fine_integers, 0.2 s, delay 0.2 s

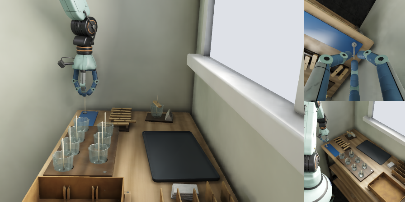R 291 367 92, -1 0 -100, 0 100 0, 15, tips 0 -15 146, 14 8 147, -13 8 146. Base. Camera 475 -847 390, 6 96 -26, 100 -5 4
29145,36715,9180,39,-31365,49,1472,0,-1500,14600,1368,797,14658,-1306,789,14638,0,0,0

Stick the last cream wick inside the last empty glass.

29141,36679,7649,44,-31378,28,1456,0,-1509,14601,1396,770,14588,-1373,723,14658,0,-2,0
